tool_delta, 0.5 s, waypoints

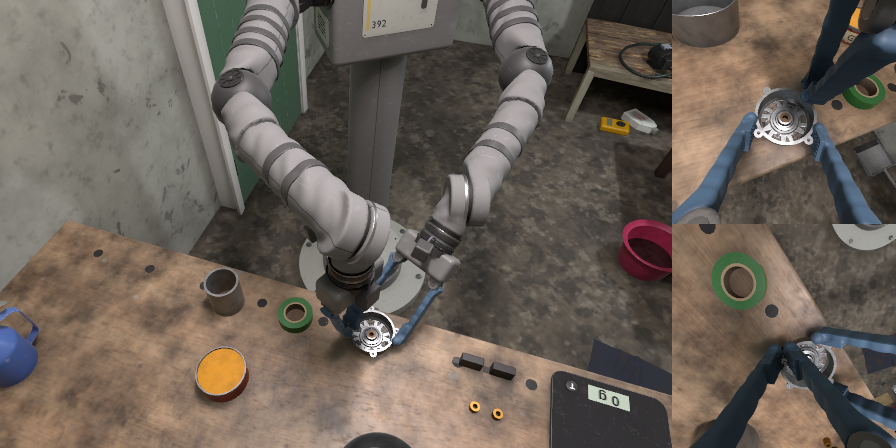R 20 682 353, 0 100 0, 70 0 72, 2. L 82 704 371, -52 69 -50, -70 0 72, 67. Camera 727, 0 77 64, 100 0 0

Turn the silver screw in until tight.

R499500500500500566498 L500501500500500500490
